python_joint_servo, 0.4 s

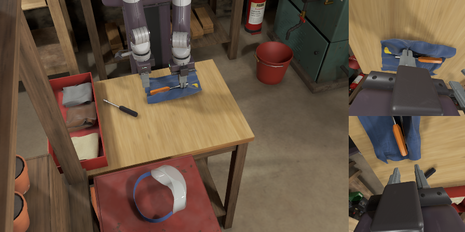R joints -11 55 9 100 1 18 -80, 450 -110 894, -1 0 -100, 100 0 -1, 41. L joints -20 67 1 90 -3 23 22, 473 42 862, -1 2 -100, 0 -100 -2, 2. Torso joints 812. Base. Camera 1555 -219 1874, -66 14 -74, 23 97 -3
right.servo_j([-0.198, 0.951, 0.155, 1.740, 0.017, 0.306, -1.393])
right.gripper.move(0.041)
left.servo_j([-0.352, 1.165, 0.024, 1.568, -0.046, 0.399, 0.391])
left.gripper.move(0.002)
torso.move(0.812)
base.move(0.000, 0.000, 0.000)

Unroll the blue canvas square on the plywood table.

left.servo_j([-0.347, 1.201, -0.015, 1.473, -0.038, 0.496, 0.376])
left.gripper.move(0.003)
